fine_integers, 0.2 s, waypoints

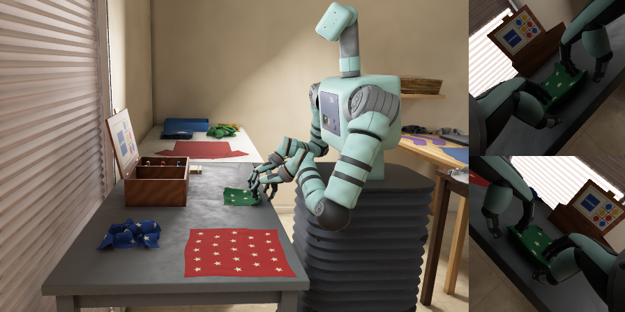R 311 -129 26, 14 21 -97, 97 18 18, 32, tips 13 17 104, 18 62 105, 3 62 105. L 310 -39 26, 14 -20 -97, -97 16 -17, 32, tips 13 -17 104, 18 -62 105, 4 -61 105. Base. Camera 512 1197 478, -7 -97 -24, -100 7 3
31093,-12930,2582,-19558,-23973,-3924,3197,1288,1710,10447,1787,6151,10530,312,6181,10545,30994,-3912,2553,19875,-23695,3869,3211,1258,-1693,10449,1792,-6184,10542,385,-6142,10491,0,0,0

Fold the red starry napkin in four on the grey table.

31344,-12818,3135,-19291,-23706,-3202,4312,1288,1110,10447,1787,6751,10530,312,6781,10545,31257,-3799,3515,19597,-23433,3324,4341,1258,-1093,10449,1792,-6784,10542,385,-6742,10491,0,-2,-1
